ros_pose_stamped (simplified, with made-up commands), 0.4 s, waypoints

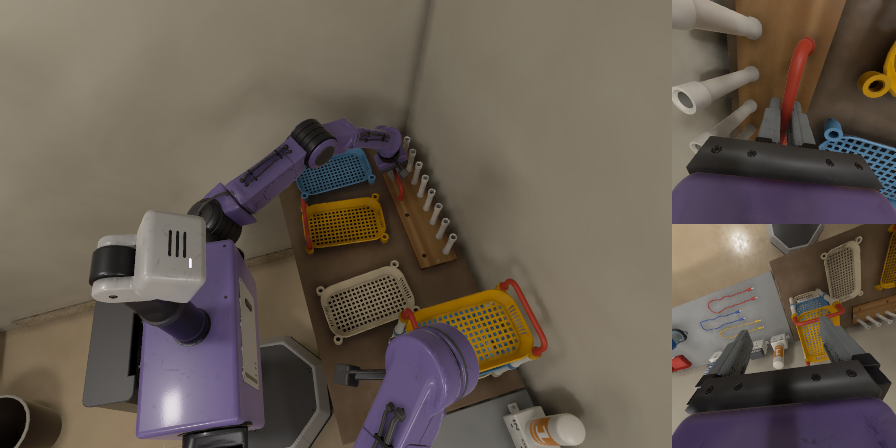R 390 -167 1398, 0 0 -100, 0 100 0, 94. L 589 552 896, 25 4 -97, -96 -12 -26, 16. Base. Camera 292 -225 2051, 5 47 -88, 99 -15 -2
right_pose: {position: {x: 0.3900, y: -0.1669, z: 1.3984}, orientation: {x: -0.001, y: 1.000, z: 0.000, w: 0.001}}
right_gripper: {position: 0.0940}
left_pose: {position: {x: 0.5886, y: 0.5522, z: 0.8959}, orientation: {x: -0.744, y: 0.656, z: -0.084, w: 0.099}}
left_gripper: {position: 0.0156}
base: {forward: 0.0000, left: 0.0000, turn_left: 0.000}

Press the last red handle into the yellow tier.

right_pose: {position: {x: 0.3900, y: -0.1667, z: 1.3984}, orientation: {x: -0.001, y: 1.000, z: 0.001, w: 0.000}}
left_pose: {position: {x: 0.5852, y: 0.5460, z: 0.9578}, orientation: {x: -0.741, y: 0.659, z: -0.086, w: 0.096}}
left_gripper: {position: 0.0005}
base: {forward: -0.0001, left: 0.0000, turn_left: 0.000}
